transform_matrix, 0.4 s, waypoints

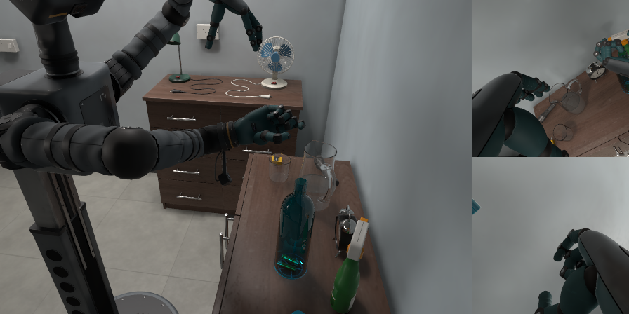R 582 -29 410, 82 -47 33, 50 87 -1, 29, tips 16 16 107, 16 77 107, 6 43 74, -10 40 66, -21 39 60. L 411 163 536, 0 0 -100, -100 0 0, 96, tips 15 12 123, 21 -106 124, 4 -106 125, -13 -107 122, -28 -104 102. Camera 547 -646 715, -13 84 -52, 99 16 0
right matrix: 0.280 0.500 0.819 0.582 -0.177 0.866 -0.468 -0.029 -0.944 -0.014 0.331 0.410; gripper: 0.029; thumb: 0.016 0.016 0.107; index: 0.016 0.077 0.107; middle: 0.006 0.043 0.074; ring: -0.010 0.040 0.066; little: -0.021 0.039 0.060
left matrix: 0.001 -1.000 -0.003 0.411 -1.000 -0.001 -0.002 0.163 0.002 0.003 -1.000 0.536; gripper: 0.096; thumb: 0.015 0.012 0.123; index: 0.021 -0.106 0.124; middle: 0.004 -0.106 0.125; ring: -0.013 -0.107 0.122; little: -0.028 -0.104 0.102

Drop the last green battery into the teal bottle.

done
